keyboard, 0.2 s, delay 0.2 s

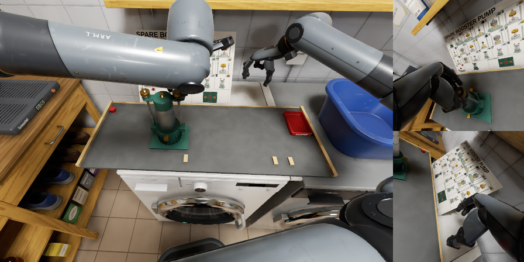R 228 380 559, 1 100 0, -74 1 68, 67, tips 16 5 124, 27 88 125, 6 89 125, -13 41 67. L -54 306 390, 0 100 0, 56 0 -83, 33, tips 17 -22 123, 26 -71 125, 6 -72 124, -13 -40 67. Base. Head -12 52. Camera 545, 0 78 62, 100 0 0

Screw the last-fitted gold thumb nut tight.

L> x11 thumb 0 3 0 index 1 2 0 middle 0 4 0
